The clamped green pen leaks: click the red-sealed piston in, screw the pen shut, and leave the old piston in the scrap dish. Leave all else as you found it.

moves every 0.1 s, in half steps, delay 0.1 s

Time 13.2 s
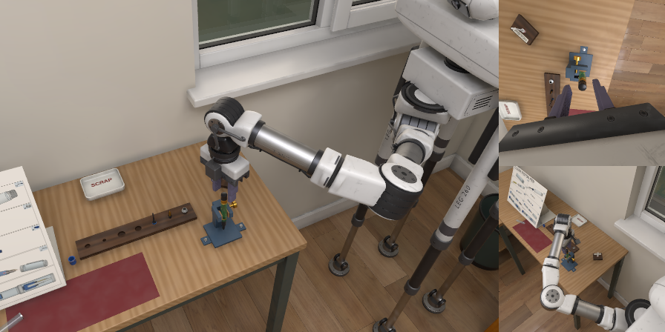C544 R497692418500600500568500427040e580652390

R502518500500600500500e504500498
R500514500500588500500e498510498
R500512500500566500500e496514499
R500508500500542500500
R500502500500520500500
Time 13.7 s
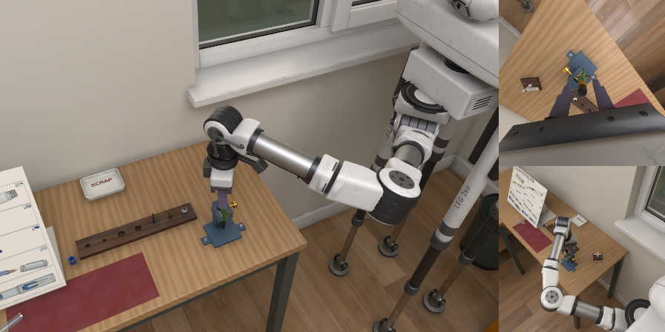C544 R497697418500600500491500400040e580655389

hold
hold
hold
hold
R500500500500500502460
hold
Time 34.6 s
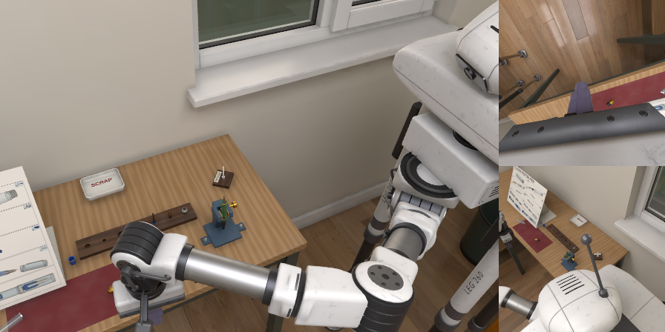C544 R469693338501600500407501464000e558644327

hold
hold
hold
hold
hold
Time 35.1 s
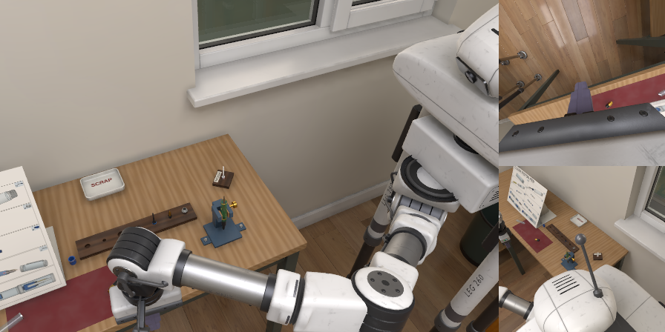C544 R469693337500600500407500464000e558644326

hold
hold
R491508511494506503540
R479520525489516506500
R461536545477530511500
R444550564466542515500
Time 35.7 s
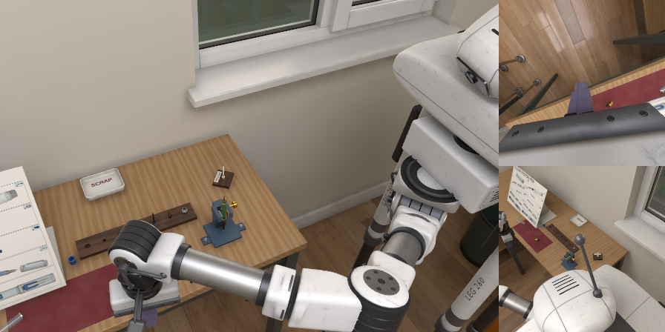C544 R466696340497600494404496472003e556644326

R433558577457550514500
R428562584453554512500
R426562584449552509500
R428560584446550505500
R432556581446546501500
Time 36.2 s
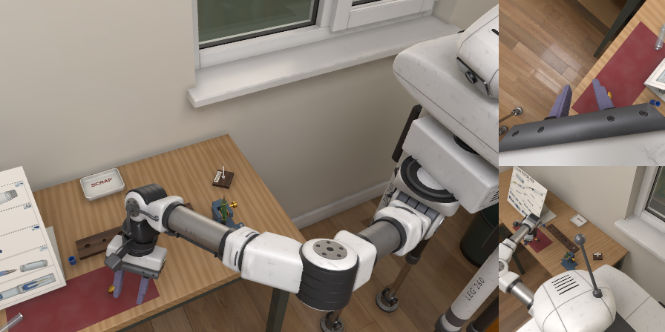C544 R447712361477588459404485522040e541645339

R439550572451540498500
R456534552466526498500
R476518529480514499500
R487508512490508499500
R493506507494504501500
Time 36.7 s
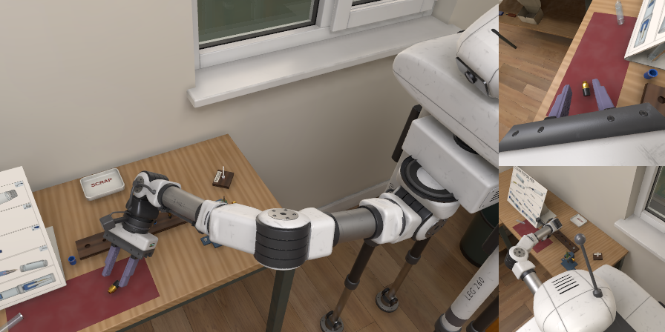C544 R435721375465572440413499549040e525650359

R496504502496502501500
R498502502
hold
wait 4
R499506496500498500500
R497514492
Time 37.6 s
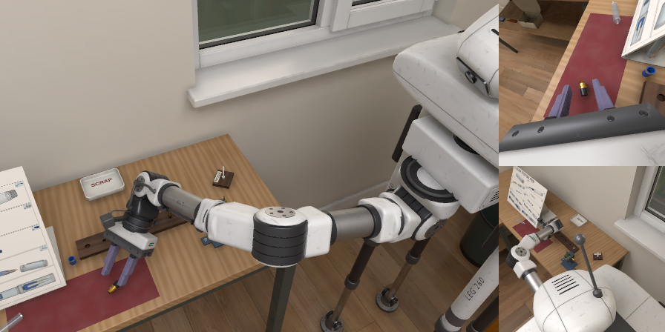C544 R435722376464571439414500551040e524651360

R497524492500498500500
R499530496
R500528500
R500522502
R500512500
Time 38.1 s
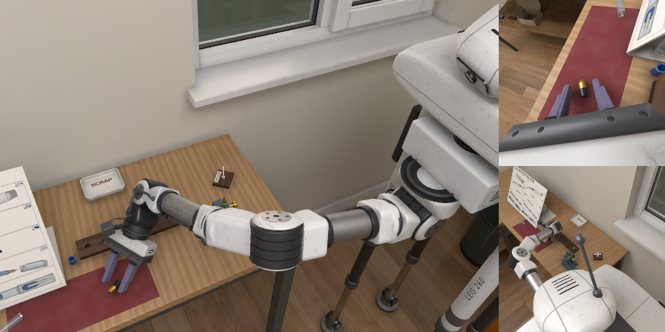C544 R434728375465571439413500549040e523655361

hold
hold
hold
R500500500500500500460
hold
hold
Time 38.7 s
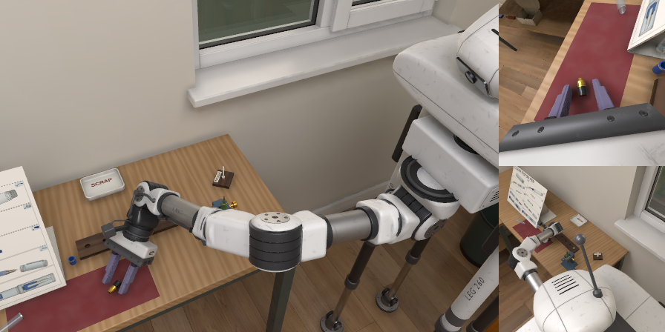C544 R434729375465571439413500550039e522656361

hold
hold
hold
R500498500
R500488500
R502474502504500499500
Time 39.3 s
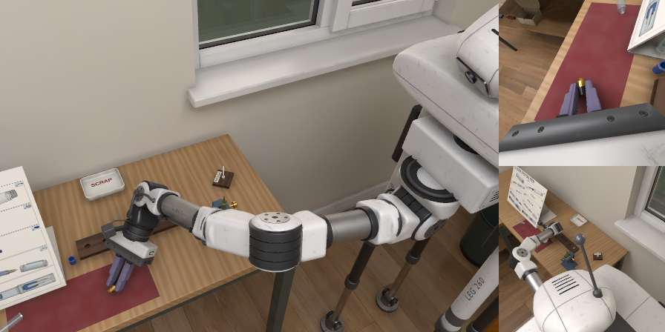C544 R434729375465571439413500550015e522656361

R511466507518496498500
R520468516536494497500
R527478521548492496500
R531488524554490493500
R532494526555488491500
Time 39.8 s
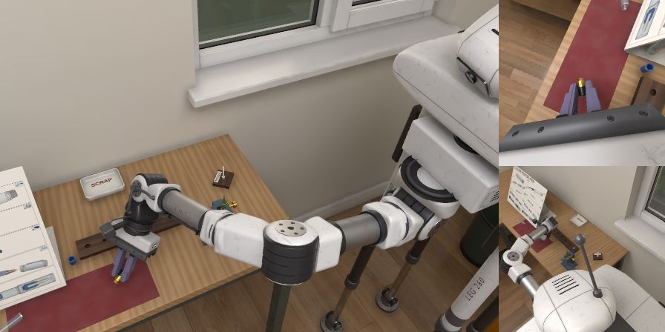C544 R440722379470588463410488542015e529652350

R532498528557488491500
R532500528557488491500
R532500526555486489500
R532500526555486485500
R534500528554488483500
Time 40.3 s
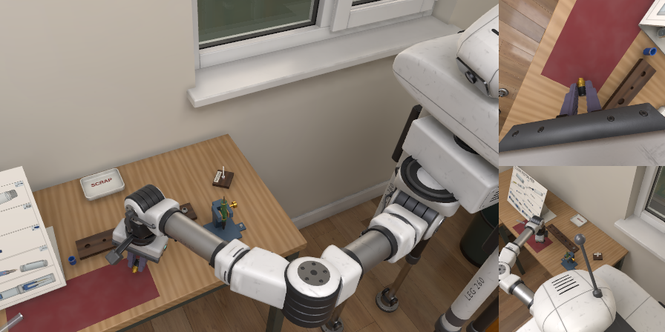C544 R447721386480598504405479524015e536659338

R534500528554488483500
R532500526552488483500
R532500526552488481500
R532502526552488479500
R529506522548490480500
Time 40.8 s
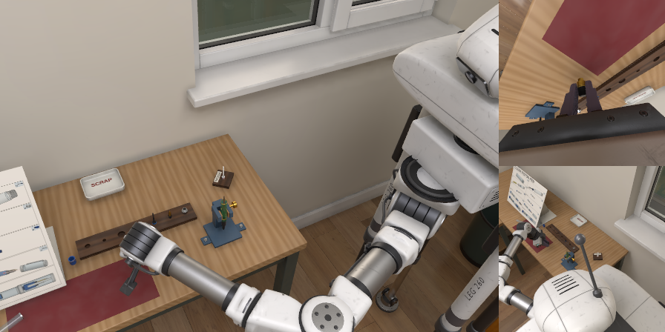C544 R457722393493584553401490503015e545678329

R527510519540494481500
R518514514526496487500
R509520507515498492500
R504522503
R502522502502500500500
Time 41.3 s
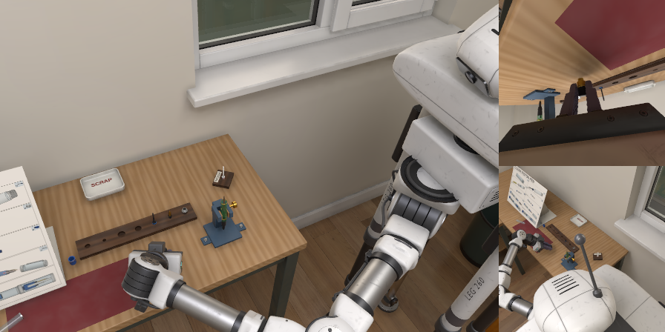C544 R461726396499571571400500499015e548689328

R500514500
hold
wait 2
R500502500
R500504500
R500504500
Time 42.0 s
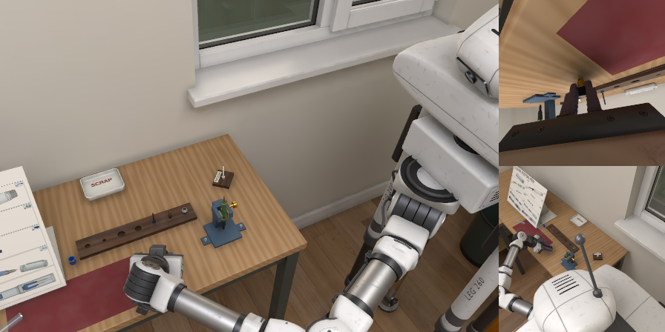C544 R461728396499571571400500499015e548690328

R500504500
hold
hold
hold
R500502500
R500500500
hold
hold
R500500500500500500515
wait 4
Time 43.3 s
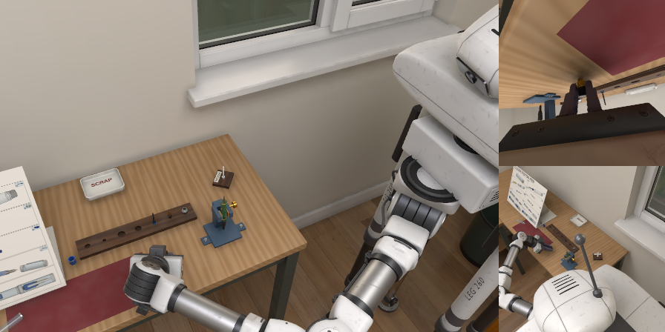C544 R461728396499571571400500499022e548690328

hold
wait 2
R500486500500500500506
R500468500
R502446502499504504500
R505428507500510514500
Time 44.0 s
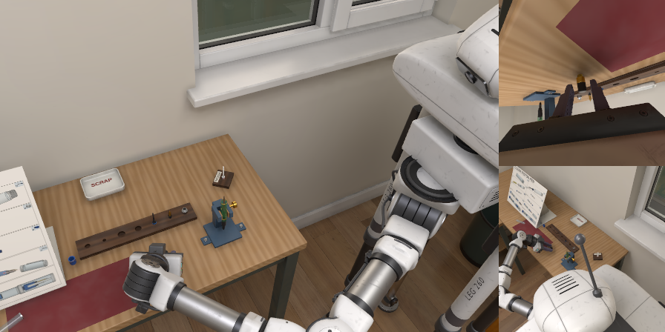C544 R461725396499571571400500498037e548688327

R517424522499528540500
R529428537496546565500
R534440546492556578500e524512485
R534448548488560582500
R536456546487560584500
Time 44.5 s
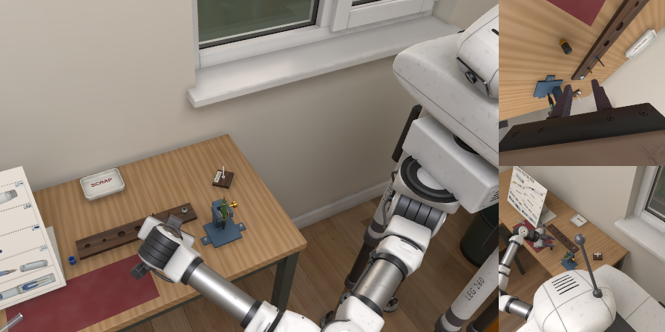C544 R467706403490571569413460529036e552685324

R538460544484560583500
R540462541480560581500
R541464539478560581500
R545466535474558582500
R546468528472558580500
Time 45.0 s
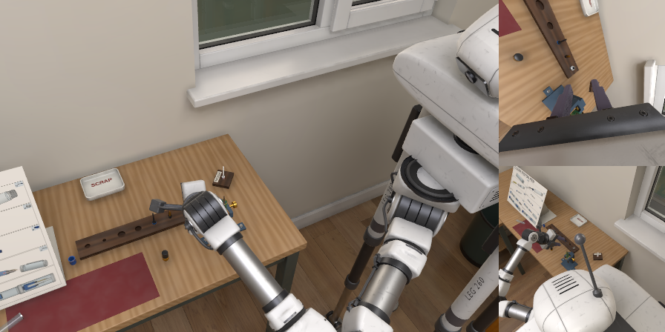C544 R477696415474569567490429569036e557688321

R549472524468558581500
R551476518468556579500
R552482511467550571500
R547486504470542562500
R533492502477530543500
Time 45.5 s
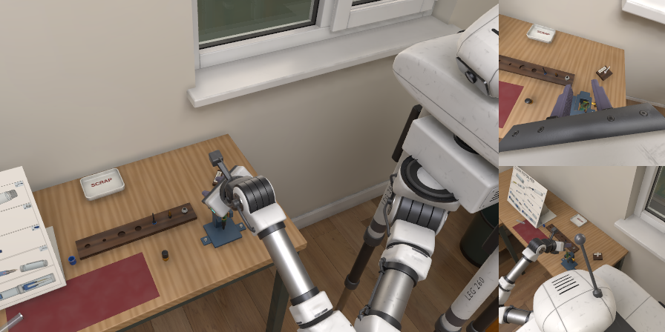C544 R490689421458564564567473570036e564690318

R518498500487516524500
R510500499493508511500
R506500499497504506500e502510502
hold
R502500500500502500500
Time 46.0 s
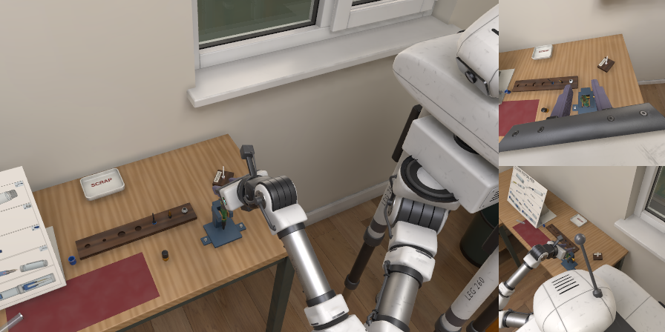C544 R495687421453562563580500560036e568691316

R502500500500502500500
R500500500
hold
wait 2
R497506494
R497514490
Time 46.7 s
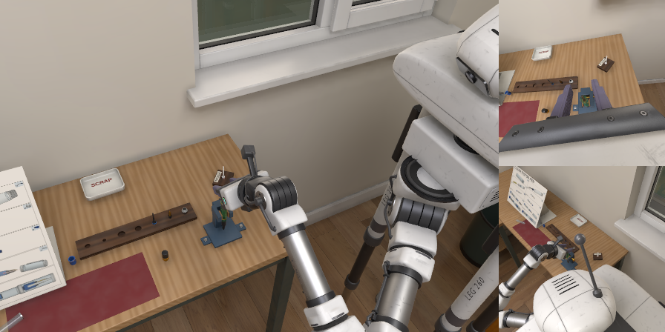C544 R496687421454562564581500559036e568693316

R497524492
R499530496
R500528498
R500522500
R500512500
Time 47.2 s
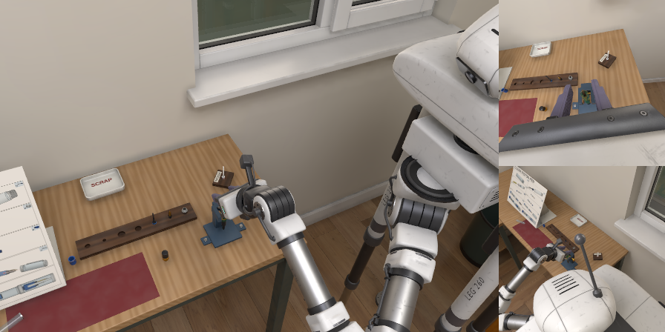C544 R495694419454562564581500559036e571697316

hold
hold
hold
R500500500500500500464
hold
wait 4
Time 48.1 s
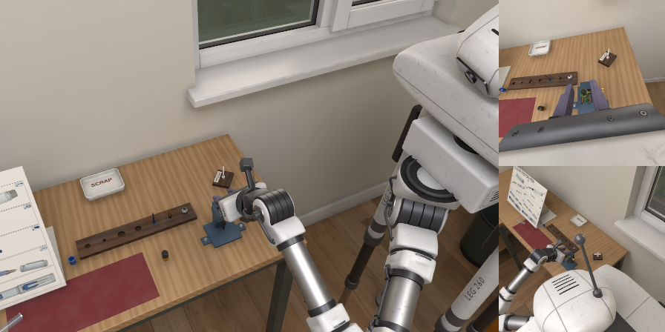C544 R495695419454562564581500559024e571698317

hold
hold
R500492500
R500480500
R500460500
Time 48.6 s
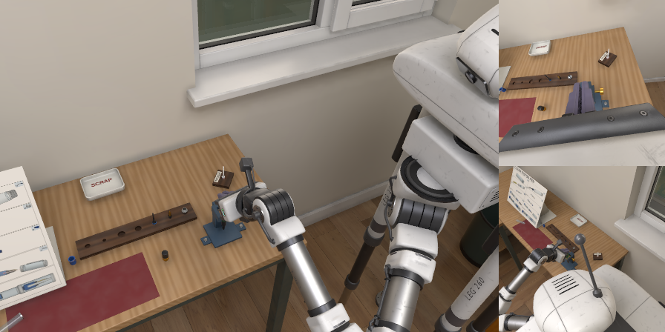C544 R495694419454562564581500559003e571696316

R500452500
R498448500
R494448501500498498500
R479460509503494496500
R454480518507486491500
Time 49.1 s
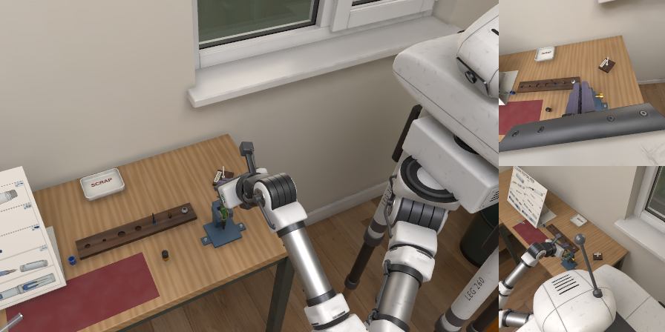C544 R495682419454562563580499559003e567688316

R429504527510478487500
R410524536512472482500
R398538541514470482500
R394544542516468482500
R392548542516466482500
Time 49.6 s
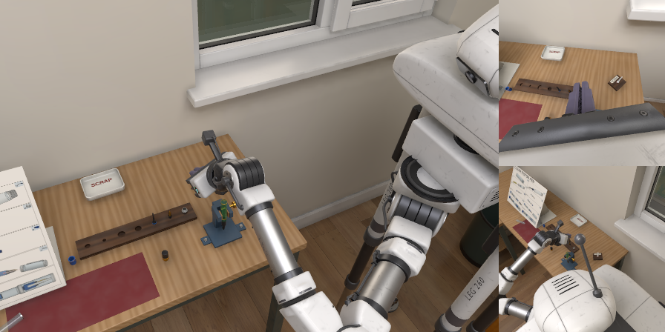C544 R475684427450563560566483573003e552683324

R392548542518464482500
R391548542518464482500
R391548542518466482500
R391546542518466484500
R392548542520466483500
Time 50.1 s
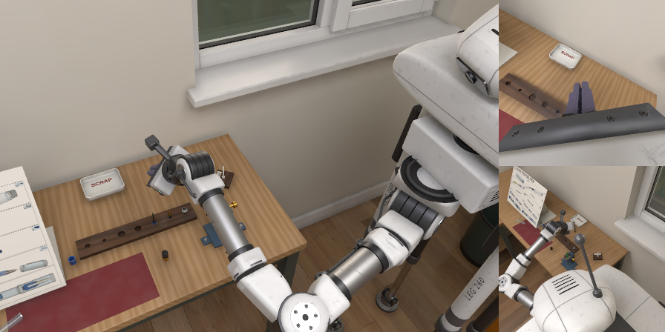C544 R446696438444563553536461585003e534686340

R392548542520466485500
R391546542520466485500
R396544540521466487500
R404542537519470490500
R425534528515476492500
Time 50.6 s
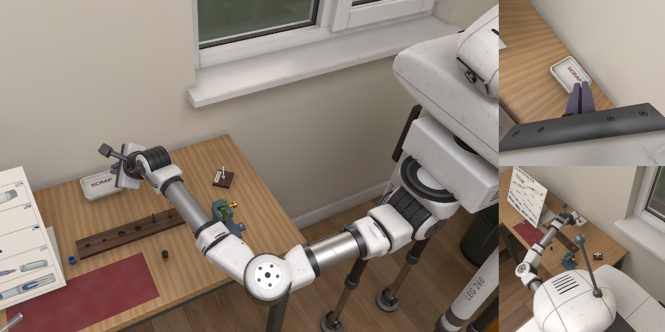C544 R418708450438563547503442582003e520690363

R454520516509484495500
R477510507506492497500
R488506504502496500500
R492504501
R496502501500498500500
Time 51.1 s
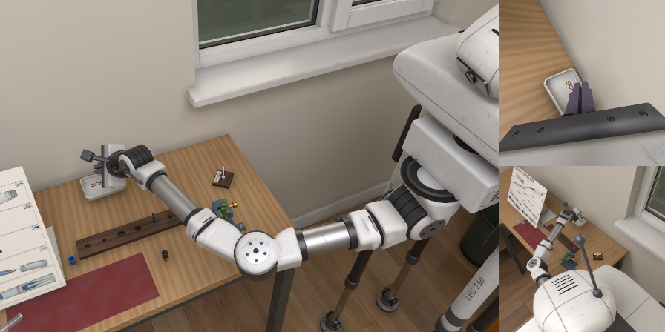C544 R406714454435562544490436576003e516690376

R498500500
hold
hold
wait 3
R498510496
R495520495
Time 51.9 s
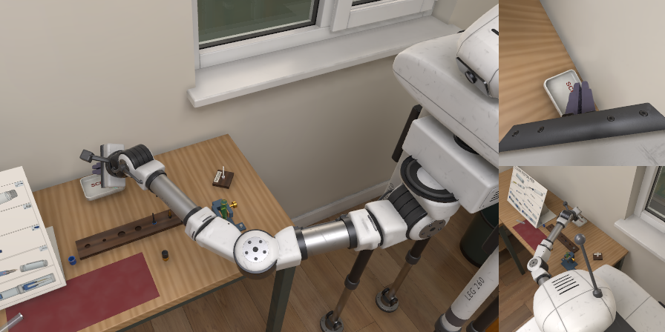C544 R405714454434562543490436576003e516690376

R495526495
R498528498
R500528500
R500524500
hold
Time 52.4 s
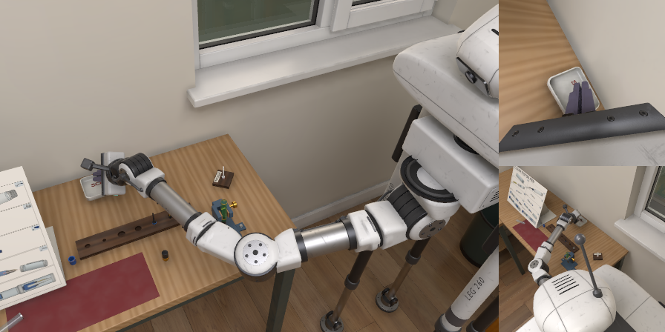C544 R405721453434562543490436576003e517693376

R500504500
hold
hold
R500500500500500500519
hold
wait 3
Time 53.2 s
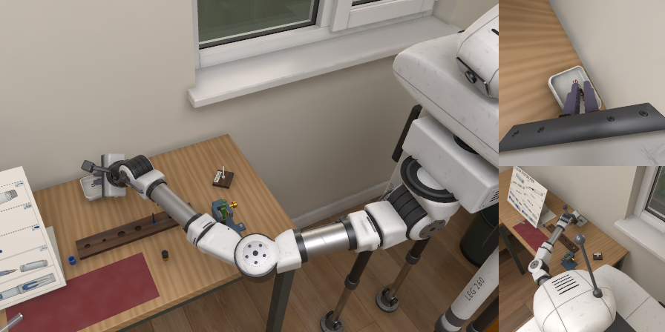C544 R405722453434562543490436576017e517694376

hold
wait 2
R509490495500500500533
R523480491498502500500
R546468494489510507500
R567460505478520515500
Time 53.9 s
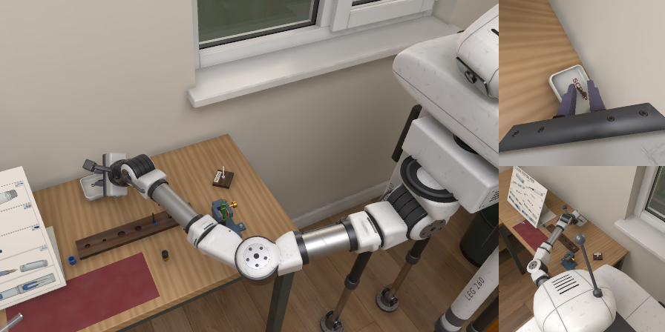C544 R407720452434562543490436576022e518694374

R588460523465530523500
R600466538453536528500
R610476540453536528500
R616482538457534526500
R621488531464530521500
